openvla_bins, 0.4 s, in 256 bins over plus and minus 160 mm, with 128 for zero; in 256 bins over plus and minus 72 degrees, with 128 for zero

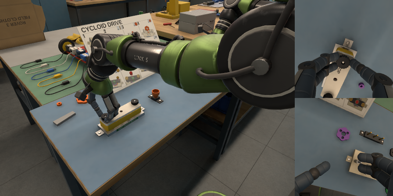R 235 -172 812, -29 52 80, 36 -71 60, 49, tips 0 -34 131, 12 33 132, -12 33 132. L -138 53 602, 4 84 54, -86 -25 45, 21, tips 0 20 146, 12 -18 147, -12 -19 147. Base. Camera 449, 0 -83 -56

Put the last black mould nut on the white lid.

128 128 128 128 128 128 100 128 128 128 128 128 128 128 128 128 128 126 126 128 63 83 70 128 134 128 128 122 128 128 123 128 128 128 128
